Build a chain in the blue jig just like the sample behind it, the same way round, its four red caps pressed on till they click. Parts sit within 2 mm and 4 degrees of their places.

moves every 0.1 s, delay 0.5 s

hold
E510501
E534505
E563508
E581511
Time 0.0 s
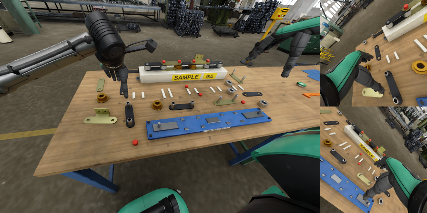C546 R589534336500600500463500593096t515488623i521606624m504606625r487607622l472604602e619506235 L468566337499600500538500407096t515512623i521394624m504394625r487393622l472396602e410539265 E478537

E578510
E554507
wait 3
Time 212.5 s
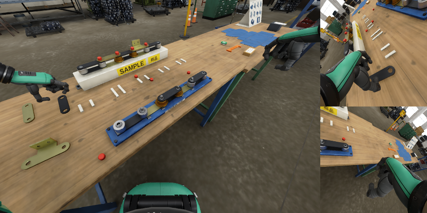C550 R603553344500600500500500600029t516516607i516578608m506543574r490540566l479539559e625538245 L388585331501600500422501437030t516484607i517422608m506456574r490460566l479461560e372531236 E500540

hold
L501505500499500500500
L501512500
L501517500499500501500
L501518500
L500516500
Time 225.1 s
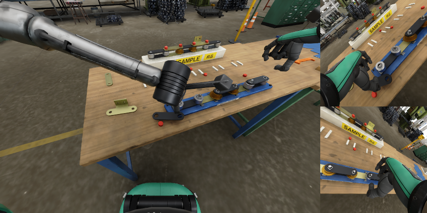C550 R603554345500600500500500600029t516516607i516578608m506543574r490540566l479539559e625538246 L513577317513599509498509400029t516484607i516423607m506456574r490459566l478461560e425503290 E500540

L500500500
hold
hold
hold
L498507500501500499500e499503501
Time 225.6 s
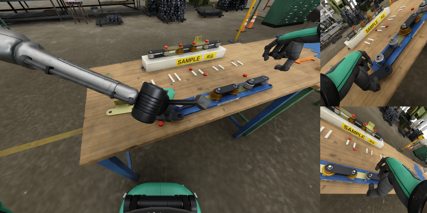C550 R603554345500600500500500600029t516516607i516578608m506543574r490540566l479539559e625538245 L509584313517598509488511401029t516484607i516423607m506456574r490459566l478461560e418507289 E500540

L497514500501500498500e497506502
L496520500e499510504
L497522500500500498500e499513504
L499520500
L500515500
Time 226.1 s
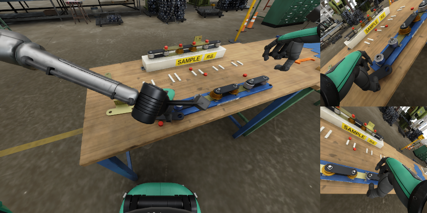C550 R603554345500600500500500600029t516516607i516578608m506543574r490540566l479539559e625538246 L509584313518598509488511401029t516484607i516423607m506456574r490459566l478461560e418507289 E500540

L500509499
hold
hold
Lt500498500i500503501
Lt501495499i501505500
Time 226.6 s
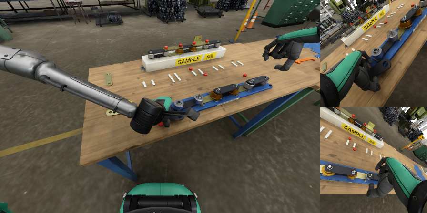C550 R603554345500600500500500600029t516516607i516578608m506543574r490540566l479539559e625538245 L508595313521597509488512401029t516484607i516423607m506456574r490459566l478461560e418513290 E500540

Lt501495500i500505500
Lt501496500i501505500
Lt500497500i500505500
Lt500498500i500505500
Lt500501500i500501500
Lt500498499i501504498m500500499r500500499l501499499
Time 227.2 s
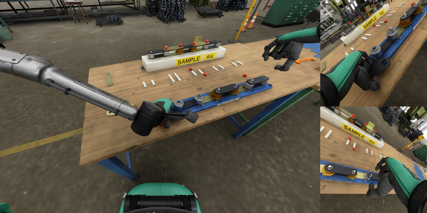C550 R603554345500600500500500600029t516516607i516578608m506543574r490540566l479539559e625538246 L508596313521597510488512401025t516481606i517426608m506456574r490459566l478461560e419514291 E500540

Lt500493498i501508497m500500497r500500497l501500497
Lt501489496i502511495
Lt501490497m500500497r500500497l501500497
Lt501488497i502513496m500500497r500500497l501500497
Lm500500497r500500497
Lm500500497r500500497l500500498
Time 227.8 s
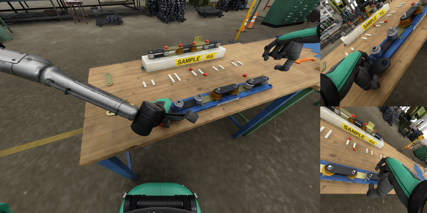C550 R603554345500600500500500600029t516516607i516578608m506543574r490540566l479539559e625538246 L508596313521597510488512401020t516478606i517431607m506456574r490459566l479461559e419514291 E500540

Lt501488496i502513495m500500497r500500497l500500498
hold
Lm500500497r500499497l500499498
L500500500
L500495500m500500497
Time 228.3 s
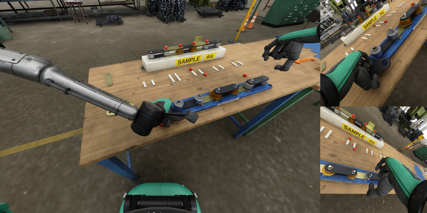C550 R603554345500600500500500600029t516516607i516578608m506543574r490540566l479539559e625538246 L508596313521597510488512401018t517477606i517431608m506456569r490460561l480461555e419514291 E500540

L500490501m500499498r499499499l500499499
L500484501
L500480500
L502474501500499501500i502514493r500499499l500499499e499483494
L505471503499497501500e505481495
L511474506498495502500e514484499
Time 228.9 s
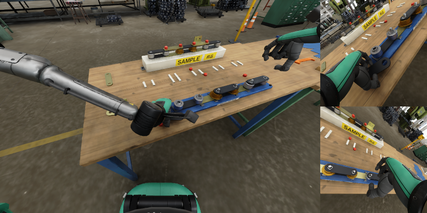C550 R603554345500600500500500600029t516516607i516578608m506543574r490540566l479539559e625538246 L508595313521597510488512401018t517476606i517431608m506456564r491459557l479460552e418514291 E500540

L516480509497492503500e524487503
L521486512497489505500
L524487516496486505500
L526489516496485506500
L527490516496485506500
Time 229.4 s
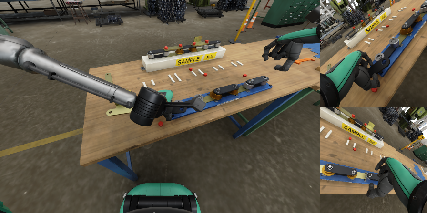C550 R603554345500600500500500600029t516516607i516578608m506543574r490540566l479539559e625538246 L509584315519598510491511401017t517475606i517431609m506455563r490458556l478458551e419506289 E500540

L525490515496486505500t500490497i503514492r500499500
L523492514496487505500
L518496512497490504500
L514500509498492503500e524514503
L509505506499494502500e516518504
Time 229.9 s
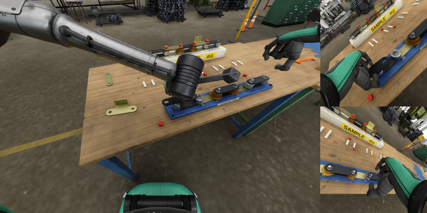C550 R603554344501600500500500600029t516516607i516578608m506543574r490540566l479539559e625538245 L519576321509599507511506401017t518475606i517431609m506455563r490458556l478458551e436503292 E500540

L505509504500496501500e510517504
L502508502
hold
hold
Lt499491498
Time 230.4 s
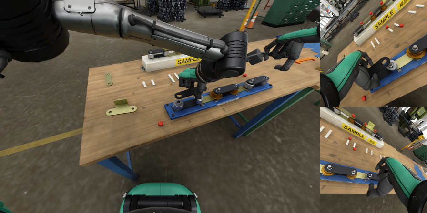C550 R603554345500600500500500600029t516516607i516578608m506543574r490540566l479539559e625538245 L530574328500600501532501405017t518475606i517431609m506455563r490457556l478458551e454507293 E500540

hold
hold
L499500500501501501500
L499501500e500506502
L500501499502501502500e500508502
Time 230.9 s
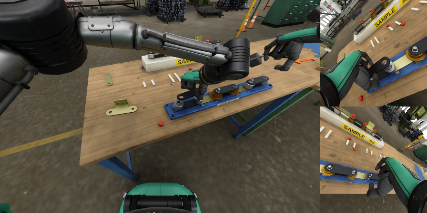C550 R603554345500600500500500600029t516516607i516578608m506543574r490540566l479539559e625538245 L531577329499600501535502406017t518475606i517431609m506455563r490457556l478458551e457512294 E500540

L499502499502501502500e500508502
L500501499502501502500e500508502
L499503499502501502500e500508502
L499502500502501502500e500509502
L499500500503501501500e499505501
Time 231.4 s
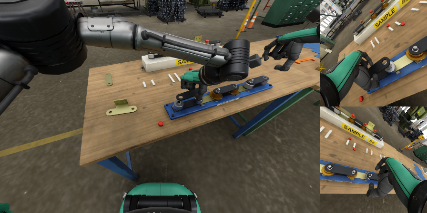C550 R603554345500600500500500600029t516516607i516578608m506543574r490540566l479539559e625538245 L531577329498600502534503406018t517476607i517431608m506455563r490457556l478458551e457512294 E500540

L499502499503501501500e499508502
L500502499503501502500e500507501
L500503500502502502500
L500502500502502502500e500507501
L499505499502501501500
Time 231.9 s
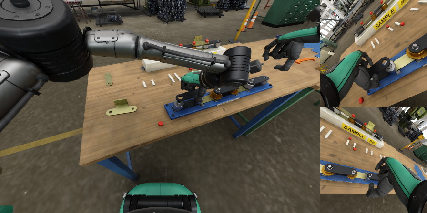C550 R603554345500600500500500600029t516516607i516578608m506543574r490540566l479539559e625538245 L531578329495600506532508405018t517476607i517432608m506455563r490457556l478458551e457517295 E500540

L499507499502500501500e500512502
L499509500e500514502
L500509500e499515502
L499506501e499511501
L499504501e498510501
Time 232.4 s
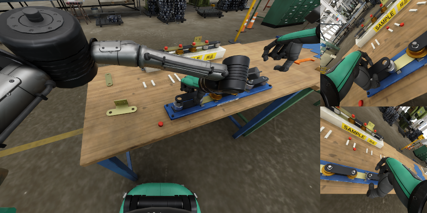C550 R603554345500600500500500600029t516516607i516578608m506543574r490540566l479539559e625538246 L531580330492599511529513405018t517476607i517432608m506455563r490457556l478458551e457521296 E500540

Le499507500
L500501499
L501500499e500508500
L501501498e500512501
L500500498e499510501
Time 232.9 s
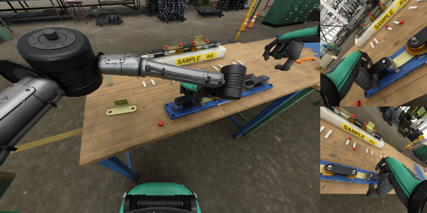C550 R603554344500600500500500600029t516516607i516578608m506543574r490540566l479539559e625538245 L530584329491599512528514405018t517476607i517432608m506455563r490457556l478458551e457527297 E500540

L499500499e498508500
L499501499
L498501500
hold
L498501501
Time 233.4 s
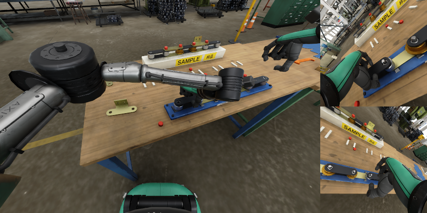C550 R603554345500600500500500600029t516516607i516578608m506543574r490540566l479539559e625538246 L531585329491599512528514405018t517476607i517432608m506455563r490457556l478458551e457531297 E500540

L499502501
L499502501
L499502500
L499503499
hold
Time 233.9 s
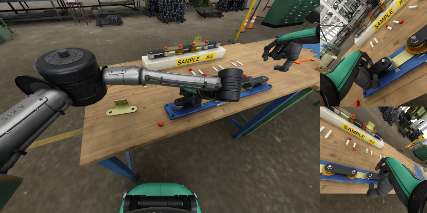C550 R603554345500600500500500600029t516516607i516578608m506543574r490540566l479539559e625538246 L531585330491599513528515405018t517476607i518432608m506455563r490457556l478458551e456534298 E500540

hold
hold
hold
hold
Lt499494499i501507497
